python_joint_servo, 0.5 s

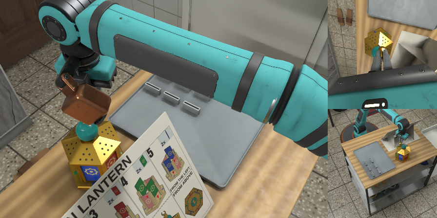R joints -28 18 68 0 94 -106, 743 360 1049, 0 0 -100, -71 -70 0, 7. Base. Camera 259 492 1581, 54 -35 -77, -56 -83 -2
arm.servo_j([-0.487, 0.310, 1.189, -0.002, 1.643, -1.858])
arm.gripper.move(0.007)
base.move(0.000, 0.000, 0.000)

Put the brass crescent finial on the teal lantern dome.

arm.servo_j([-0.532, 0.345, 1.128, -0.001, 1.662, -1.955])
arm.gripper.move(0.000)
